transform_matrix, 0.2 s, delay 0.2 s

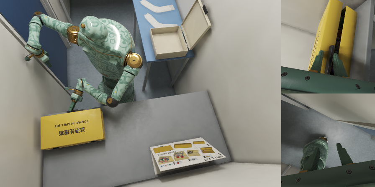R 321 -395 165, 0 0 -100, -26 -97 0, 46. L 545 -52 106, 96 9 -27, -25 -19 -95, 26. Base. Camera 654 485 1304, -36 -10 -93, -44 90 7
right matrix: 0.965 -0.261 0.004 0.321 -0.261 -0.965 -0.001 -0.395 0.005 0.000 -1.000 0.165; gripper: 0.046
left matrix: 0.133 -0.254 0.958 0.545 -0.979 -0.186 0.086 -0.052 0.156 -0.949 -0.274 0.106; gripper: 0.026
base: 0.000 0.000 0.000

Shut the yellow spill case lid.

left matrix: 0.128 -0.228 0.965 0.543 -0.982 -0.166 0.091 -0.053 0.140 -0.959 -0.246 0.094
